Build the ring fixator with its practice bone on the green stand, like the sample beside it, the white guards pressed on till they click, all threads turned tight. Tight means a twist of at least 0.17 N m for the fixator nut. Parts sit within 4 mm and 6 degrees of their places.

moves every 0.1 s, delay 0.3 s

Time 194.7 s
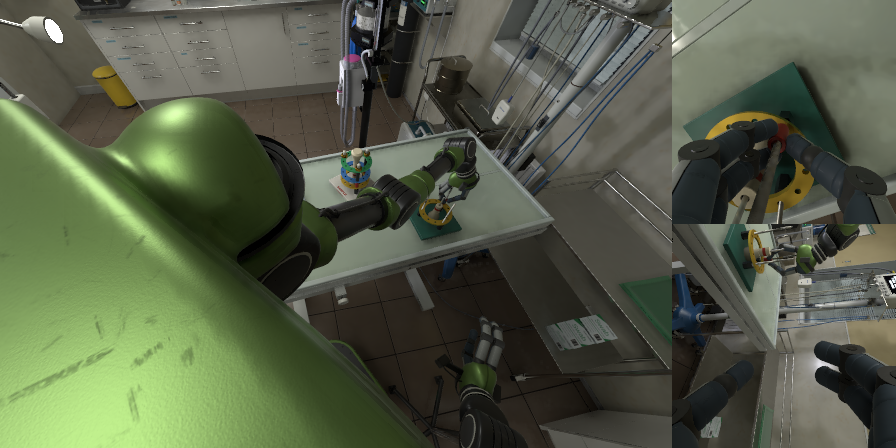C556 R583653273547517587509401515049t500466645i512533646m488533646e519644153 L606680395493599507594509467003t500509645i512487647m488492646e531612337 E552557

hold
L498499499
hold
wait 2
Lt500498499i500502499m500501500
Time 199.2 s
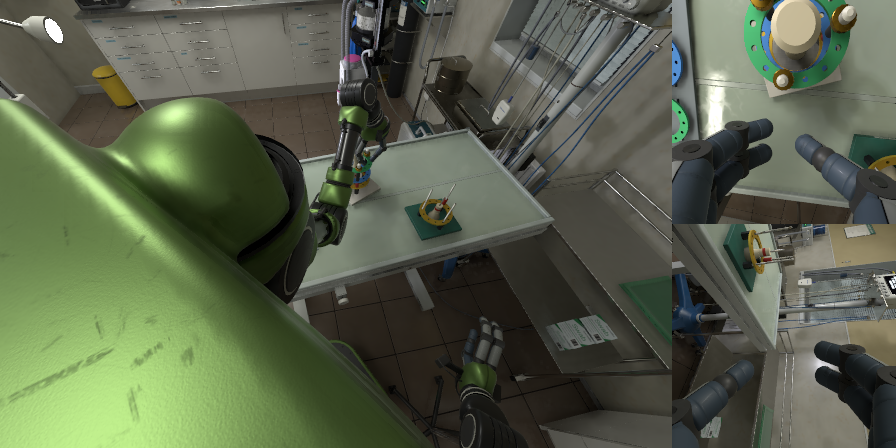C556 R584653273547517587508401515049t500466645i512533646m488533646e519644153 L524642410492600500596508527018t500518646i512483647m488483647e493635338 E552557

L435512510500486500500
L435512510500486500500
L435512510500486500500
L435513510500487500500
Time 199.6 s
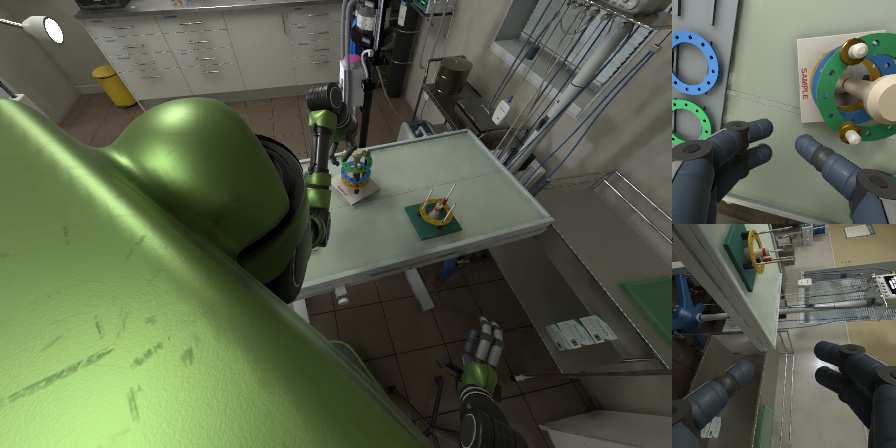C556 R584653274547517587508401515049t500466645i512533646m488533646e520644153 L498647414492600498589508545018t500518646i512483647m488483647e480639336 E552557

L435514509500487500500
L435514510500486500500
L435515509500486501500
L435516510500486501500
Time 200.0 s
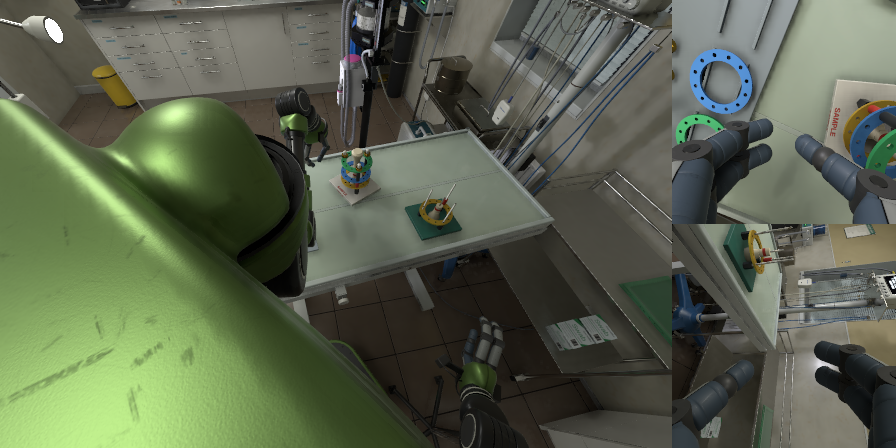C556 R584653274547517587508401515049t500466645i512533646m488533646e520644153 L475652419494600496580507559018t500518646i512483647m488483647e470639336 E552557

L436516509500486500500
L436517509501486500500
L436518509501486500500
L436519510501486500500
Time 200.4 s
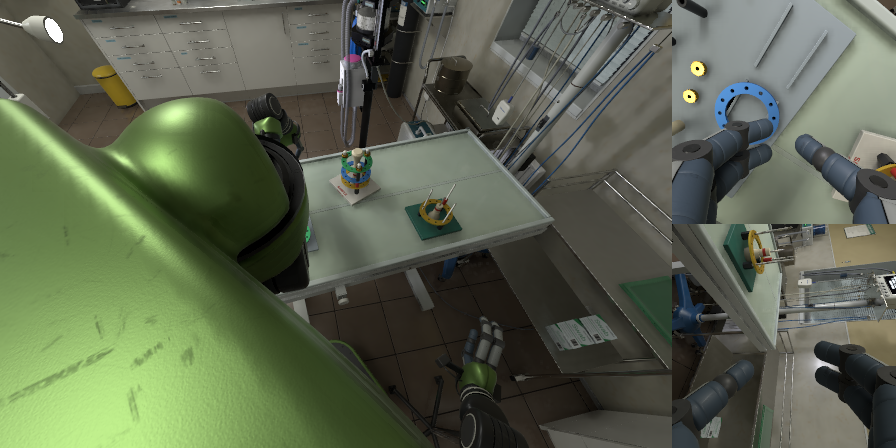C556 R584653274547517587508401515049t500466645i512533646m488533646e520644153 L453658423494600494569508572018t500518646i512483647m488483647e461637337 E552557

L437520510500486500500
L438521510500487500500
L439523509501487501500
L439525509501486501500
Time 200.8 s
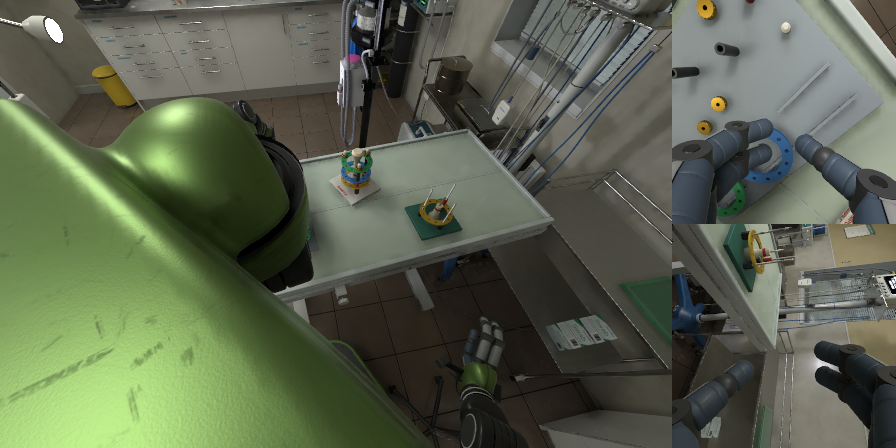C556 R584653274547517587508401515049t500466645i512533646m488533646e520644153 L430665427496600494555507583018t500518646i512483647m488483647e452634339 E552557

L441528508501486501500
L445531508501487500500
L456532506501488500500
L470530504501491500500
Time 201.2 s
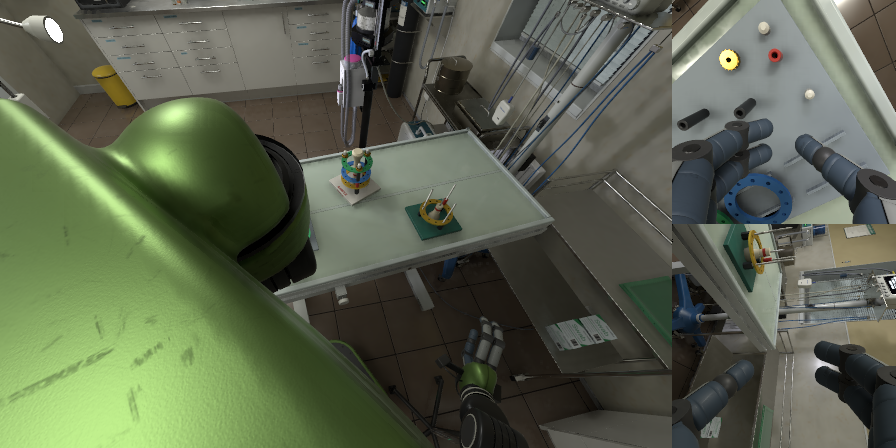C556 R584653273547517587508401515049t500466645i512533646m488533646e520644153 L409674431497600493541508591018t500518646i512483647m488483647e443627342 E552557

L484522502500494501500
L494512500500497501500
hold
hold
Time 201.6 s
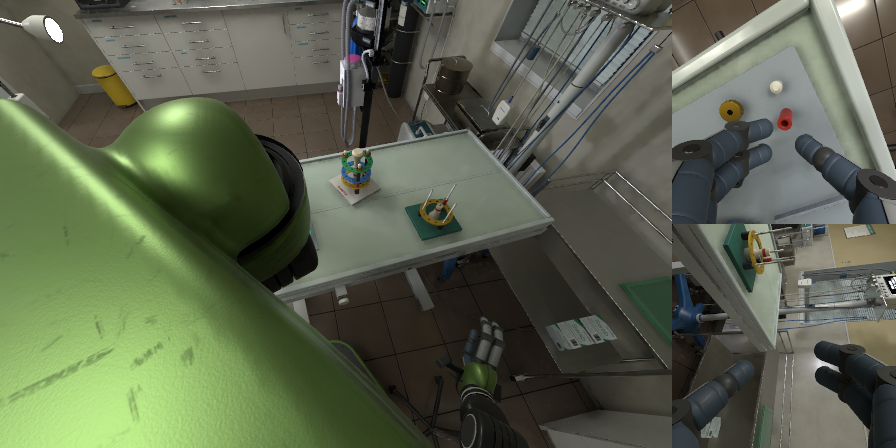C556 R584653273547517587508401515049t500466645i512533646m488533646e520644153 L397684433499600493530507595018t500518646i512483647m488483647e437620345 E552557

hold
hold
hold
L501498500
L502498500
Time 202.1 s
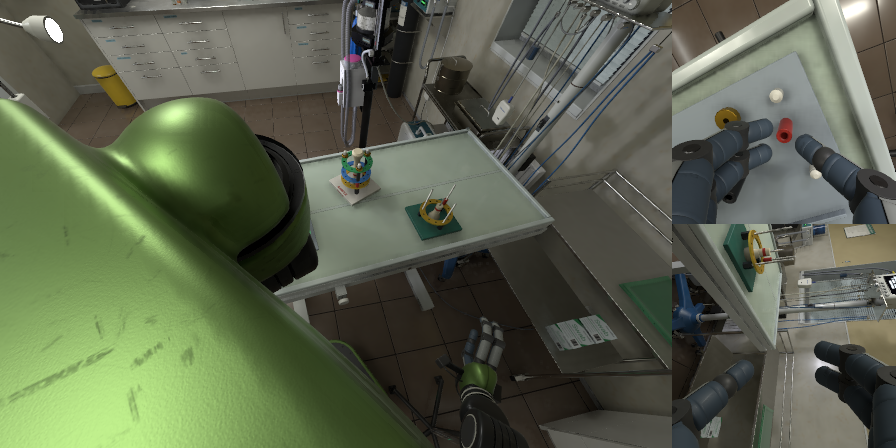C556 R584653273547517587508401515049t500466645i512533646m488533646e520644153 L396686433498600493528508596018t500518646i512483647m488483647e436619346 E552557

hold
L501499499
hold
hold
L501504499501500500500
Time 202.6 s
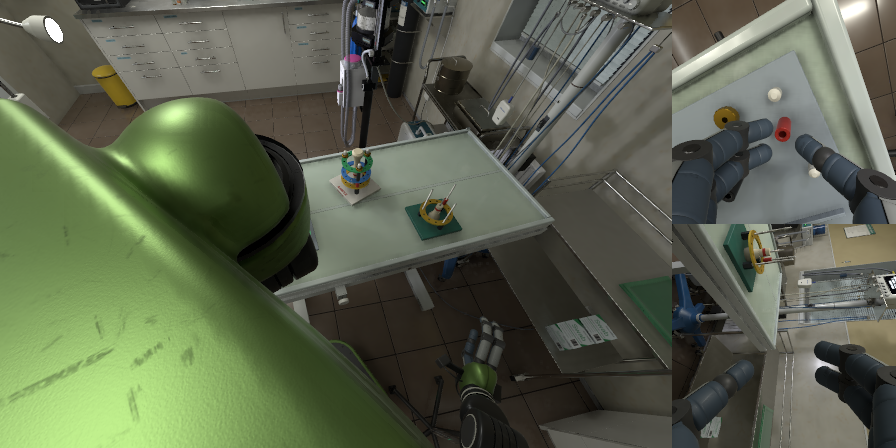C556 R584653273547517587508401515049t500466645i512533646m488533646e520644153 L396686433498600493528508596018t500518646i512483647m488483647e436619346 E552557

L502510498
L503515498
L502515498
L501511499
hold
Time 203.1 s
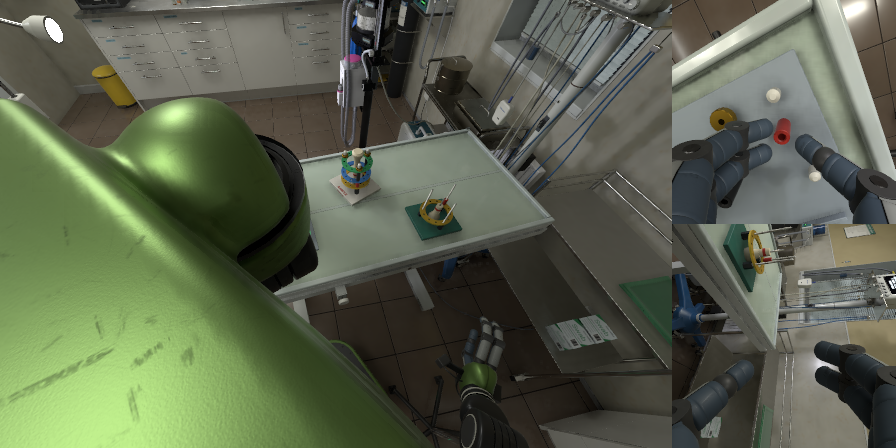C556 R584653273547517587508401515049t500466645i512533646m488533646e520644153 L396688433498600493528507596018t500518646i512483647m488483647e436619346 E552557

hold
Lt500495500i500504500m500504500
Li500505500m500505500
Lt500495500i500505500
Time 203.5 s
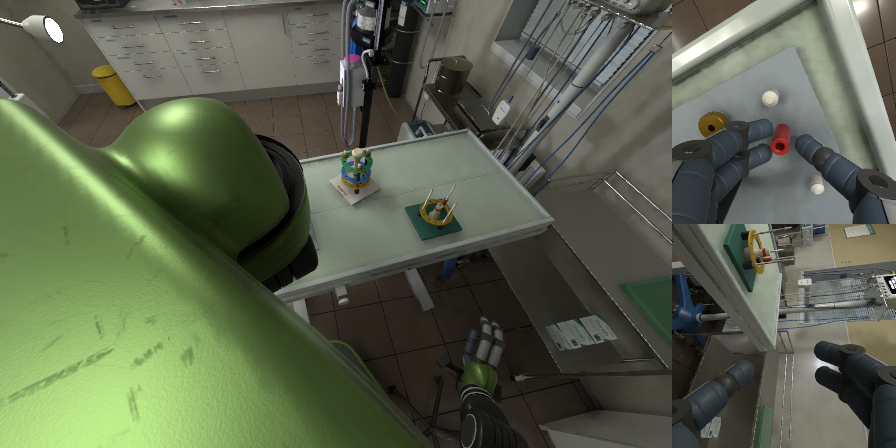C556 R584653273547517587508401515049t500466645i512533646m488533646e520644153 L396692433498600493528507596018t500518646i512483647m488483647e436618347 E552557

Lt500495500i500505500m500505500
Lt500495500i500505500m500505500
Lt500495500i500505500m500505500
Lt500498499i500501499m500501499
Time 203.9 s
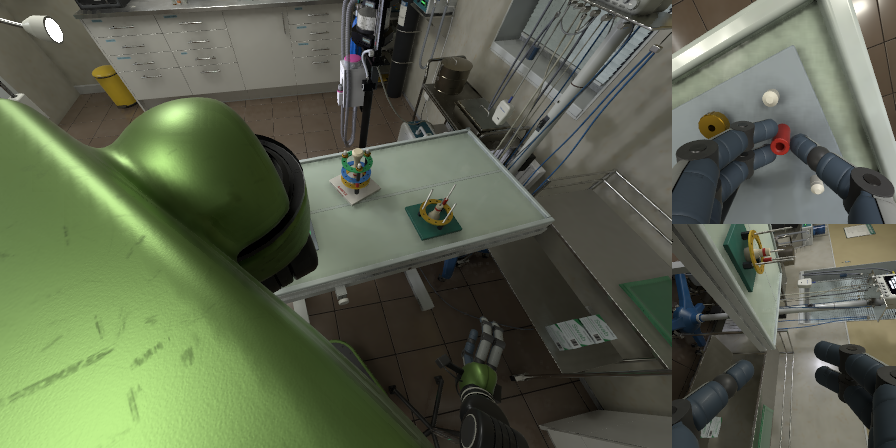C556 R584653273547517587508401515049t500466645i512533646m488533646e520644153 L396692433498600493528507596008t500513646i512487647m488488647e436618347 E552557

Lt500495497i500504498m500503498
L501498499t500494497m500504498
L501493499i500505498m500505498
L501486499
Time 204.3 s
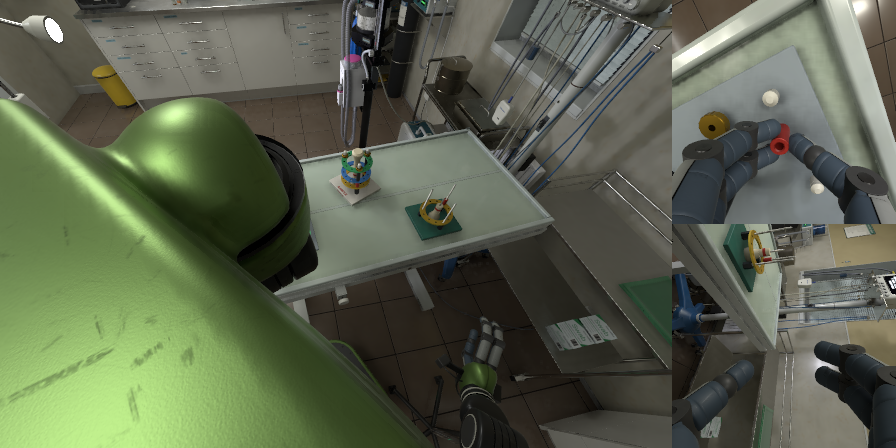C556 R584653273547517587508401515049t500466645i512533646m488533646e520644153 L396692433498600493528507596005t500511646i512489647m488489647e436618347 E552557

L500480499
L500478499
L500484498
hold
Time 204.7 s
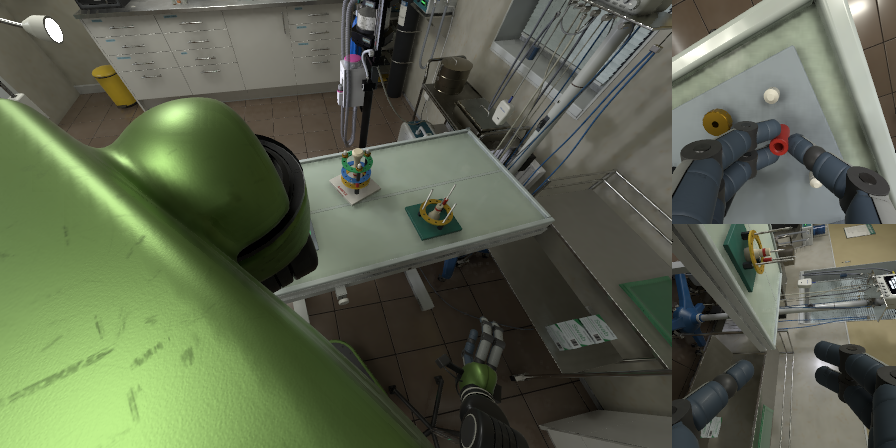C556 R584653273547517587508401515049t500466645i512533646m488533646e520644153 L397689433498600494528507596004t500510645i512489647m488490646e436619346 E552557

hold
hold
L511489496500502500500
L524480493500504500500
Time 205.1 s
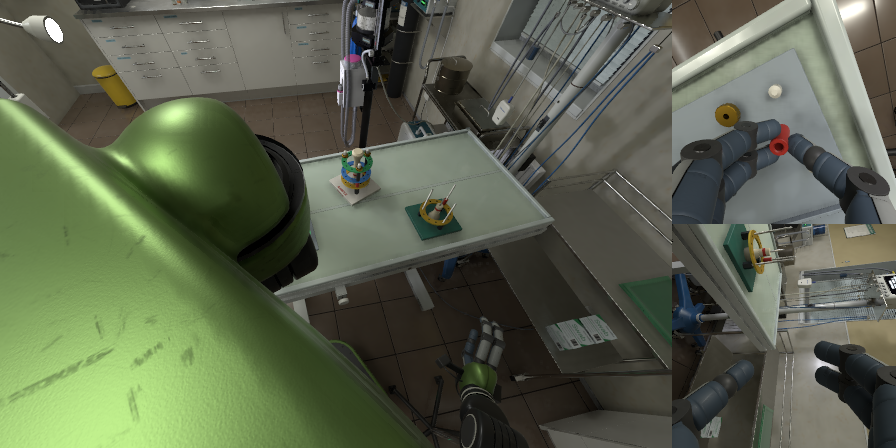C556 R584653273547517587508401515049t500466645i512533646m488533646e520644153 L396685433498600494528507596004t500510645i512489647m488490646e437620346 E552557

L541474488500506500500
L553475484500508500500
L561478482500509500500
L563480481500509500500
L564482481500509499500
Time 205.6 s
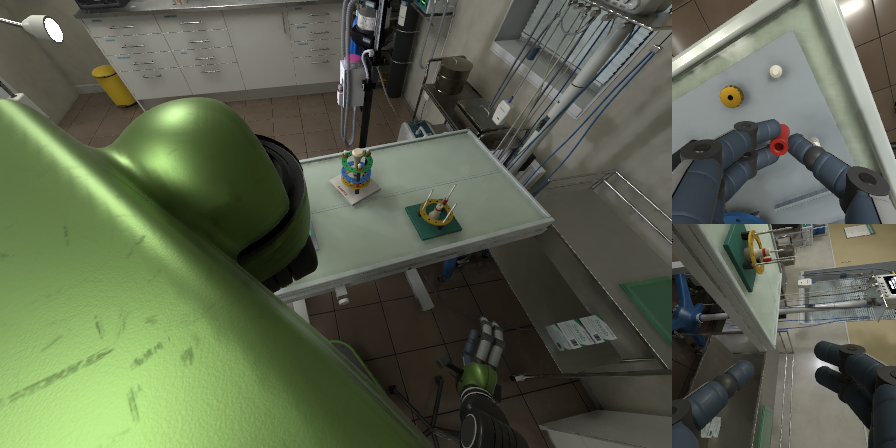C556 R584653273547517587508401515049t500466645i512533646m488533646e520644153 L406679430497600494533507594004t500510645i512489647m488490646e444629340 E552557

L564483481499509499500
L565484481499509499500
L565484481499509500500
L566485481500509500500
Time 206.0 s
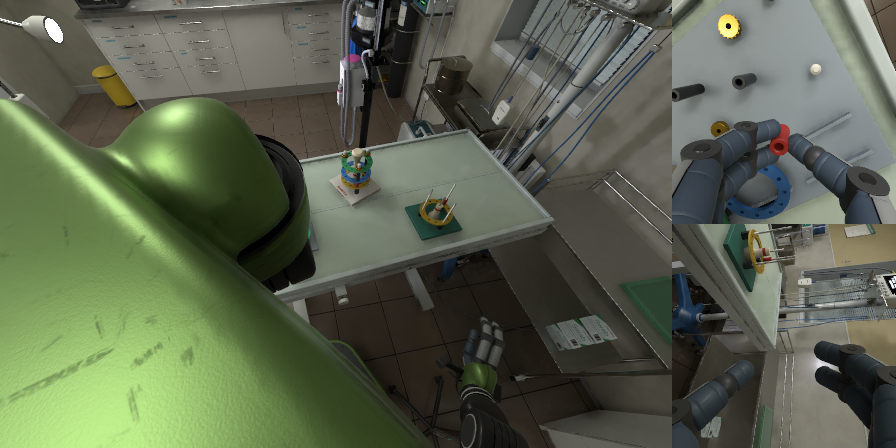C556 R584653273547517587508401515049t500466645i512533646m488533646e520644153 L427672424497600495543506590004t500510645i512489647m488490646e454638333 E552557

L565486481500509500500
L565487481499509499500
L564487481499509499500
L565487481499509499500
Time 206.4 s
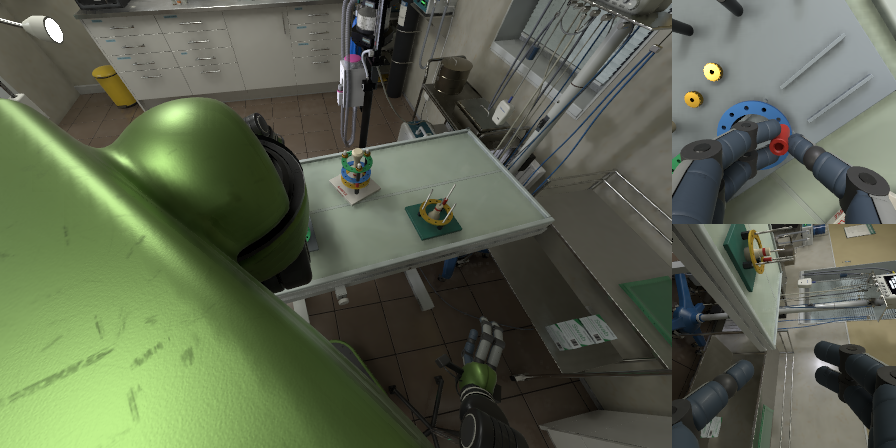C556 R584653274547517587508401515049t500466645i512533646m488533646e520644153 L450667418496600495553507585004t500510645i512489647m488490646e464644328 E552557

L565487480500509500500
L565488480500510500500
L565488480500510500500
L565489481500509500500
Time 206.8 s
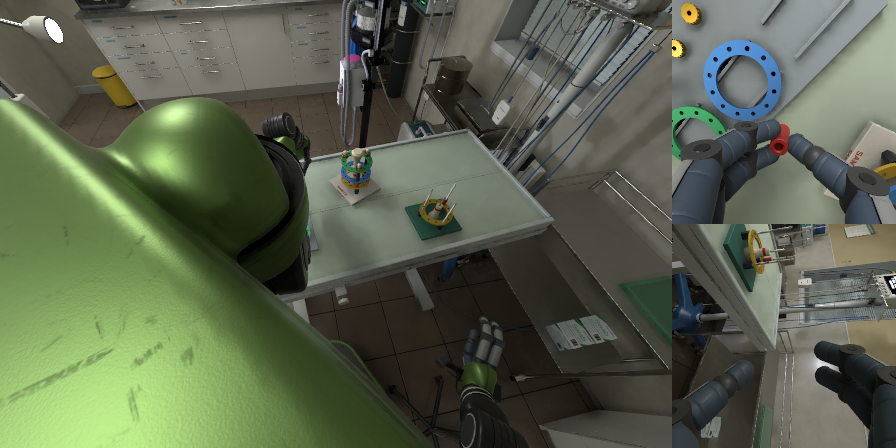C556 R584653274547517587508401515049t500466645i512533646m488533646e520644153 L473662411495600495562507578004t500510645i512489647m488490646e472646324 E552557

L565489481500509499500
L565489481499509499500
L565490481499509499500
L565490481500509500500
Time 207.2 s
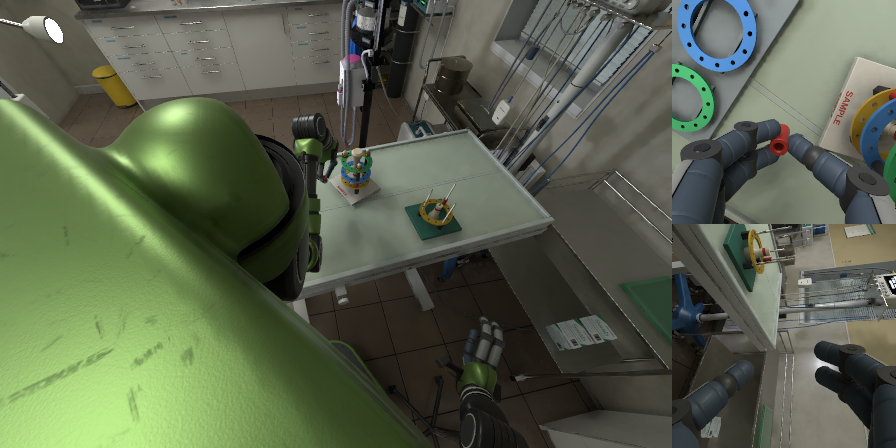C556 R584653274547517587508401515049t500466645i512533646m488533646e520644153 L496659405494600496571507570004t500510645i512489647m488490646e480647322 E552557

L565490480500509500500
L565490480500509500500
L565491480500509499500
L565491481500509499500
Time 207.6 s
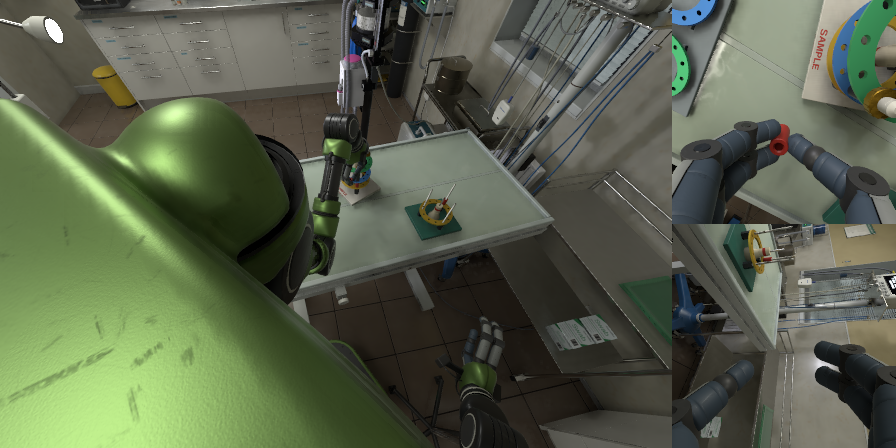C556 R584653274547517587508401515049t500466645i512533646m488533646e520644153 L516656399494600496577508563004t500510645i512489647m488490646e486647321 E552557

L565492481500509499500
L565492481500509500500
L565493480500509500500
L565493480500509500500
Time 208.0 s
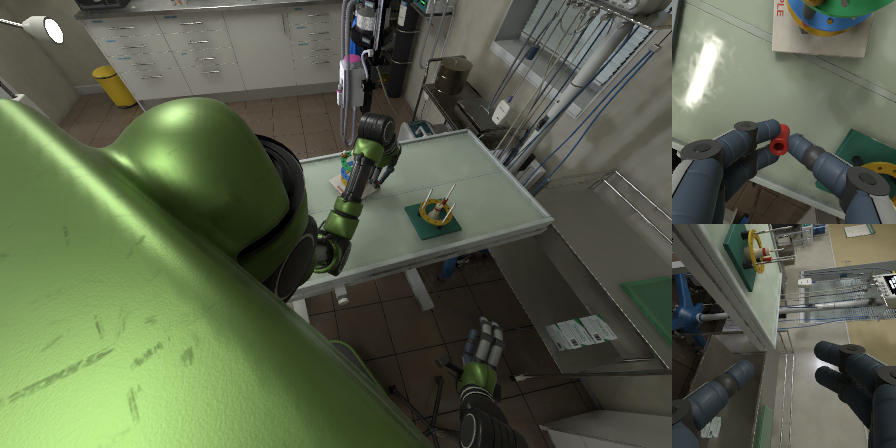C556 R584653274547517587508401515049t500466645i512533646m488533646e520644153 L542653391493600497584508553004t500510645i512489647m488490646e498644322 E552557

L565493480500509499500
L565494481500509499500
L565495481500509499500
L563496482500509499500
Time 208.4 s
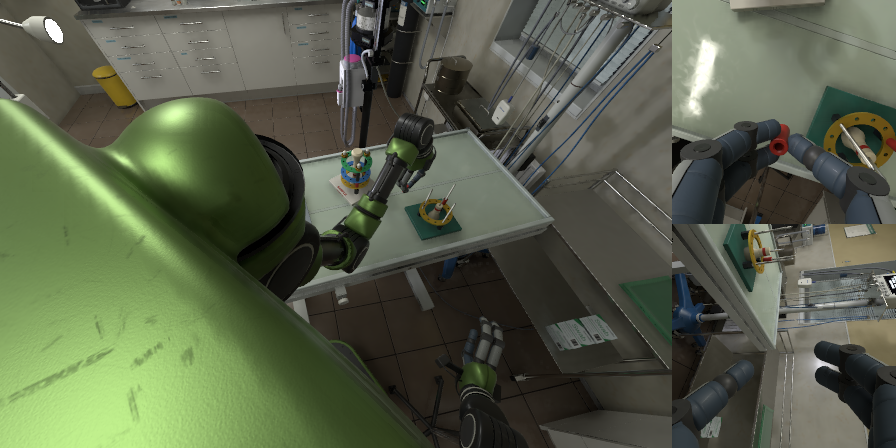C556 R584653274547517587508401515049t500466645i512533646m488533646e519644153 L565650384492600497590508543004t500510645i512489647m488490646e509639323 E552557

L560496482500508499500
L550497485501507500500
L537498488501505500500
L521499493
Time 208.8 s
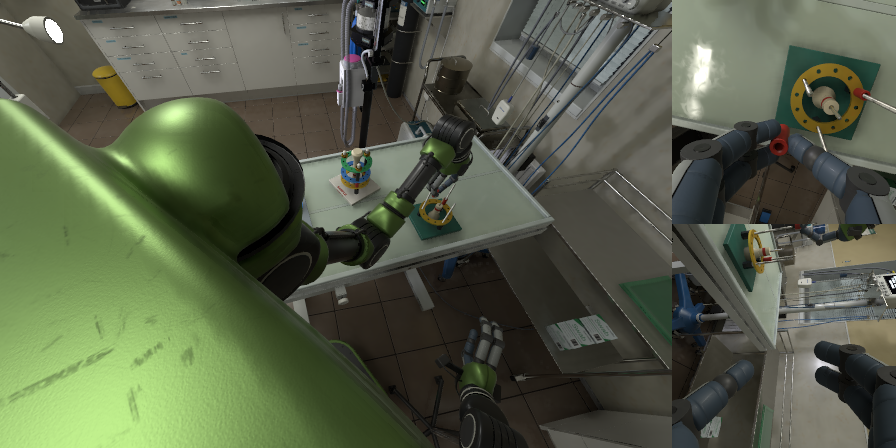C556 R584653274547517587508401515049t500466645i512533646m488533646e519644153 L585649379492600498594508534004t500510645i512489647m488490646e518634323 E552557

L508499497500501499500
hold
hold
hold
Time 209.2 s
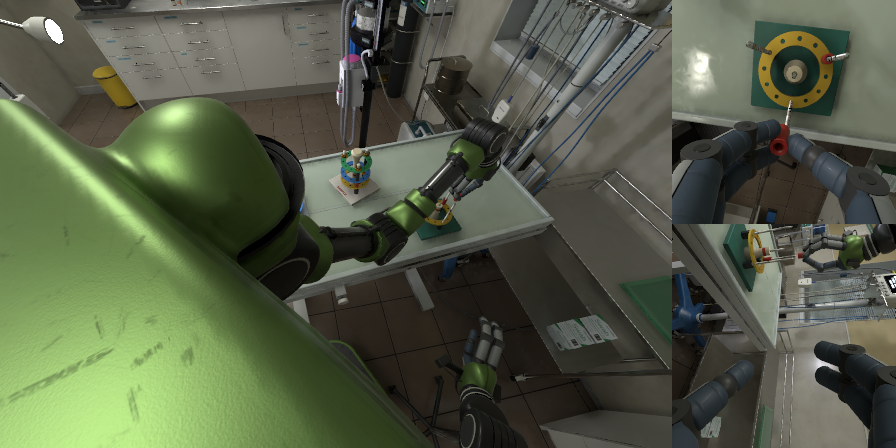C556 R583653274547517587509401515049t500466645i512533646m488533646e519644153 L600649374491600499596509528004t500510645i512489647m488490646e526629323 E552557

L499499499
hold
hold
L498499499
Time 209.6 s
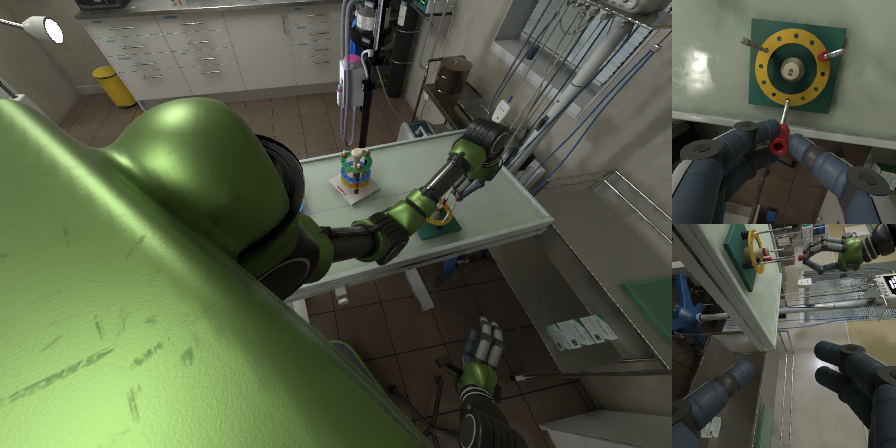C556 R583653274547517587509401515049t500466645i512533646m488533646e519644153 L601648374492600499596508528004t500510645i512489647m488490646e526629323 E552557

hold
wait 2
L499504499500501500500
L498509500
L498512500
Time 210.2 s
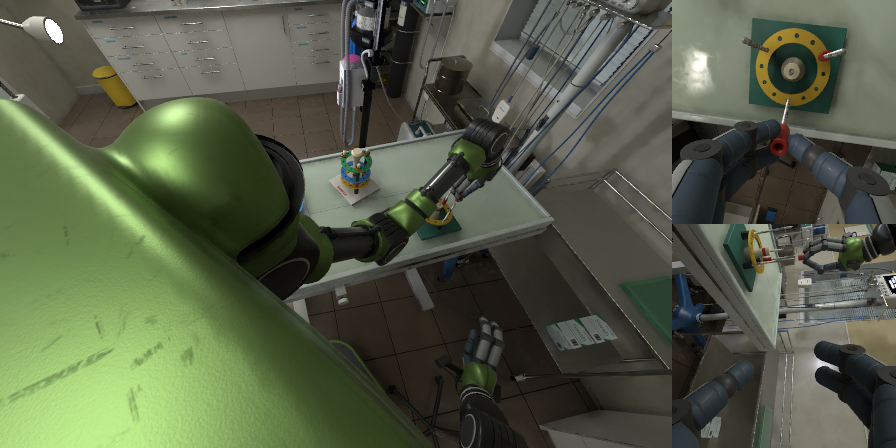C556 R583653274547517587508401515049t500466645i512533646m488533646e519644153 L600648374492600499596508528004t500510645i512489647m488490646e526629322 E552557

L498513500
L499517499
L499524499
L500535499
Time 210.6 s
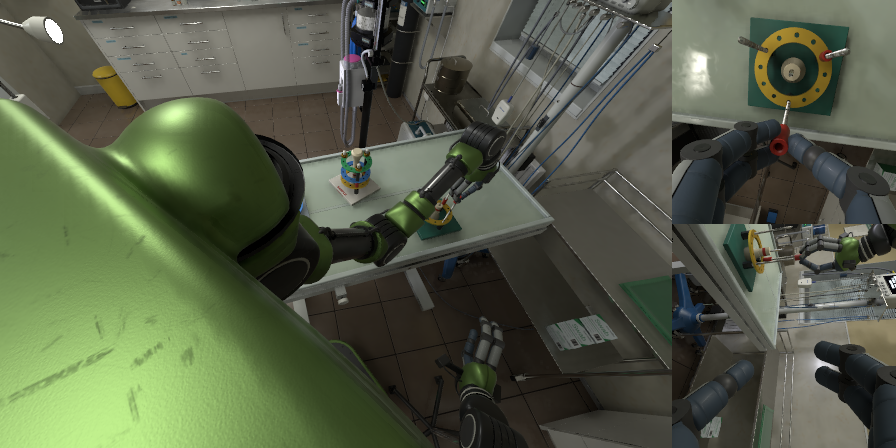C556 R583653274547517587509401515049t500466645i512533646m488533646e519644153 L600651374492600499596508527004t500510645i512489647m488490646e525630322 E552557

L499544499
L499550499
L499549499500500500500
L499541500
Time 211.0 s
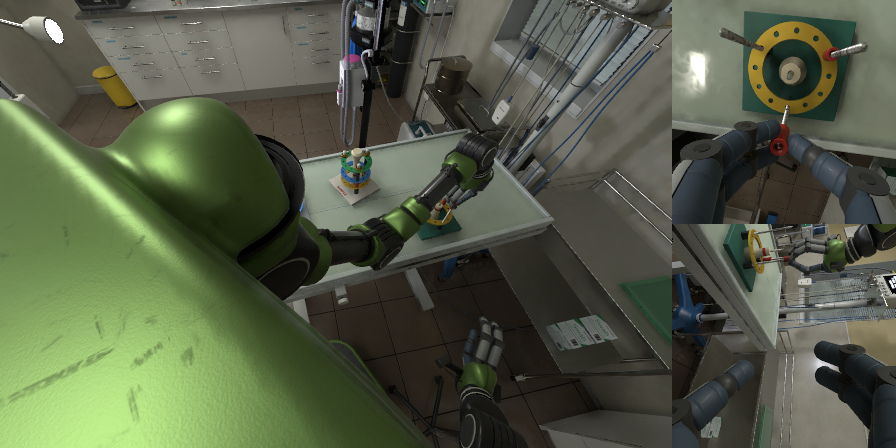C556 R583653274547517587509401515049t500466645i512533646m488533646e519644153 L600663374492600499596508527004t500510645i512489647m488490646e523633320 E552557

L499530499
L499516499
L499507499
hold
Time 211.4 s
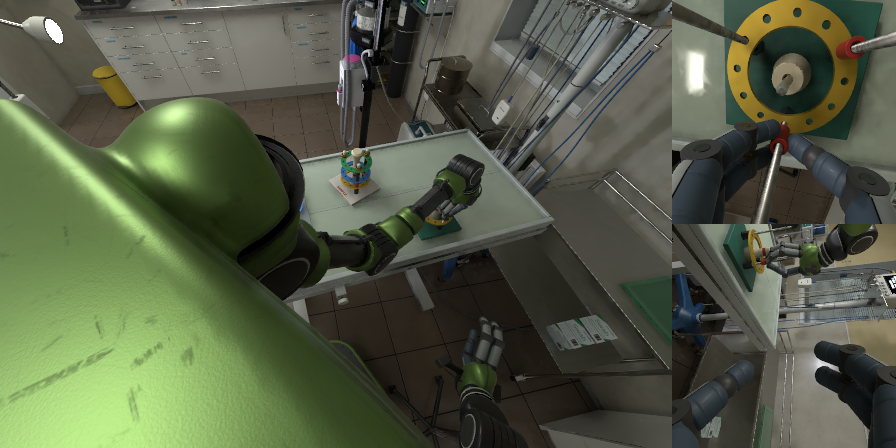C556 R583653274547517587509401515049t500466645i512533646m488533646e519644153 L600679374491600498596509527004t500510645i512489647m488490646e520635318 E552557

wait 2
Lt500498499i500503499m500502499
Lt500499500i500500501m500501500
Lt500502500i500498500m500498500
Lt500503500i500497500m500497500
